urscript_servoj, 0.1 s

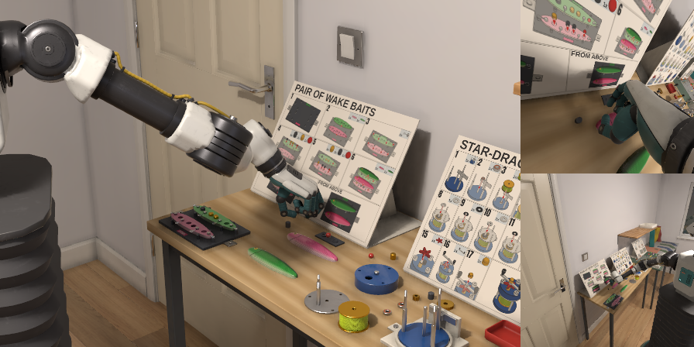R joints -18 57 81 22 -77 112, 239 -683 39, 1 0 -100, -31 -95 0, 8, tips 17 31 107, 18 63 108, 6 44 74, -9 40 66, -21 39 59. Torso joints 443. Base. Camera -1388 -242 837, 91 -19 -38, -22 -98 -2
servoj([-0.3120, 0.9921, 1.4064, 0.3893, -1.3470, 1.9519])
rq_move(234)
set_thumb([0.017, 0.031, 0.107])
set_index([0.018, 0.063, 0.108])
set_middle([0.006, 0.044, 0.074])
set_ring([-0.009, 0.040, 0.066])
set_little([-0.021, 0.039, 0.059])
set_torso([0.443])
set_base([0.000, 0.000, 0.0000])

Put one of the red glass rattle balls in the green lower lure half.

servoj([-0.2540, 0.9997, 1.2327, 0.4414, -1.3244, 1.9628])
set_thumb([0.017, 0.030, 0.107])
set_ring([-0.010, 0.041, 0.066])
